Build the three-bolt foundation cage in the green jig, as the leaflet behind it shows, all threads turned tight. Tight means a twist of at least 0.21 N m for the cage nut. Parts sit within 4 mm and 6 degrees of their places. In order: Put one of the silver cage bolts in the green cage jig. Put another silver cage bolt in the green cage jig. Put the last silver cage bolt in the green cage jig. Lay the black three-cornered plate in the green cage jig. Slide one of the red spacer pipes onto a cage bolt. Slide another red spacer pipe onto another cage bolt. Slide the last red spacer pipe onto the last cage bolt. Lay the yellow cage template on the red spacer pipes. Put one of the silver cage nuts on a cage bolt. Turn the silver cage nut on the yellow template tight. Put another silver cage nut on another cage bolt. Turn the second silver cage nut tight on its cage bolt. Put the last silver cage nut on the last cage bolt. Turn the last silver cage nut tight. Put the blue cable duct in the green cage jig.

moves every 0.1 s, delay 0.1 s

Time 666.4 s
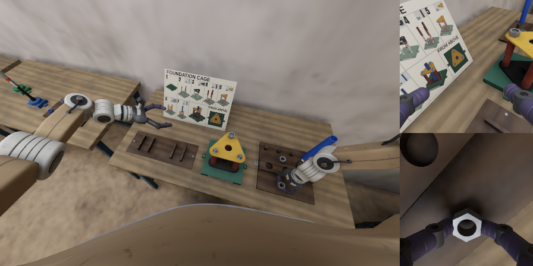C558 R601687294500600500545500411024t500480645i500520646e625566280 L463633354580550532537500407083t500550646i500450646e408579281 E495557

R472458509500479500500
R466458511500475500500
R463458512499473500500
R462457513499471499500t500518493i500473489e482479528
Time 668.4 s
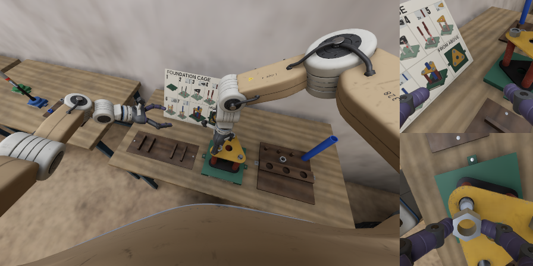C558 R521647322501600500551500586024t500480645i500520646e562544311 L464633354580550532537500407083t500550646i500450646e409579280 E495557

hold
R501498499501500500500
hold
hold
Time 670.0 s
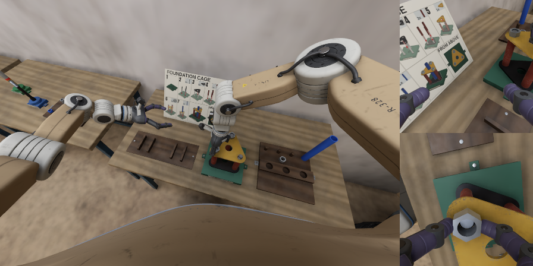C558 R520651323499600501549500587024t500480645i500521646e562546311 L463633354580550532537500407083t500550646i500450646e409579281 E495557

hold
hold
hold
R501499499500508500500
R501499499500518500500
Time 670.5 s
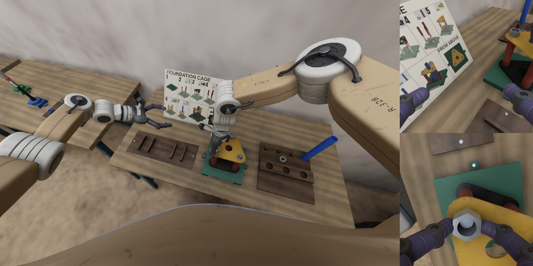C558 R520650323499600501550500587024t500480645i500521646e562546310 L464633354580550532537500407083t500550646i500450646e409579281 E495557

R501499499500534500500t500513495i500479492
R500499499500547500500i500480492
R501499499500554500500t500512496i500480493
R501499499500554500500
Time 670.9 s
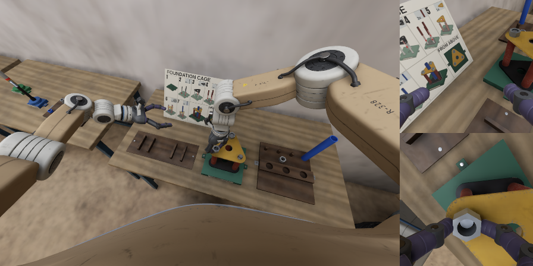C558 R520651323500600501591500541024t500480645i500521646e563551310 L463633354580550532537500407083t500550646i500450646e409579281 E495557

R501499499500556500500
R501500499500556500500i500481493
R501500499500555500500t500512496i500482494
R501499499500556500500i500483494
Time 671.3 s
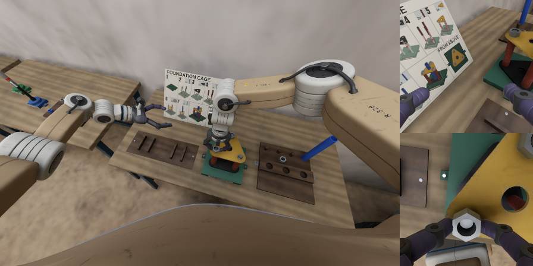C558 R520651323500600500593500464024t500479646i500520646e565556309 L464633354580550532537500407083t500550646i500450646e409579281 E495557

R501500499500555500500t500511496
R502500499500555500500i500484494e500506498
R502499499500556500500e498500500
R502500498500556500500e498499500
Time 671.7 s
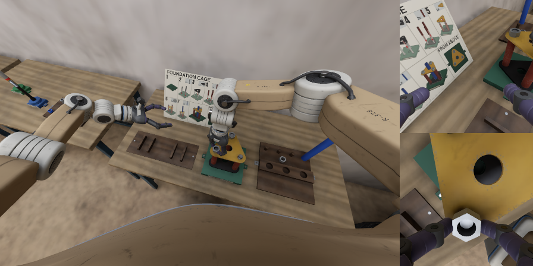C558 R520651323500600500539500408025t500479646i500520646e566559308 L464633354580550532537500407083t500550646i500450646e409579281 E495557

R502500498500555500500e498499500
R502499498500555500500
R502499498500556500500e498501500
R502500498500556500500i500483494e498499500
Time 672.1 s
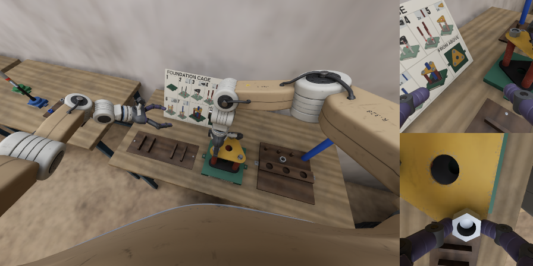C558 R520651323500600500462500408024t500479646i500520646e566559308 L464633354580550532537500407083t500550646i500450646e409579281 E495557

R502500498500555500500e498499500
R502500498500555500500e498500500
R502500498500555500500e498501500
R501499498500555500500e499501499
